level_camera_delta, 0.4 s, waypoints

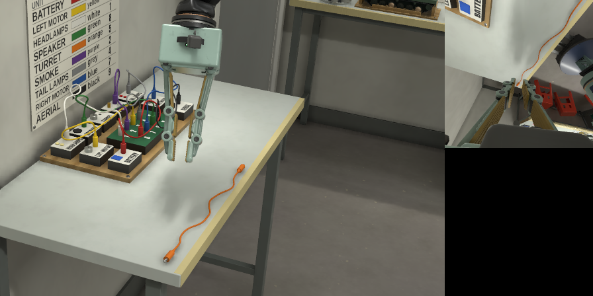R -31 655 1303, -3 85 -52, 100 0 -6, 23. Camera 1577, 3 44 90, 100 -8 0

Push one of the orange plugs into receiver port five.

R519541407483535504500
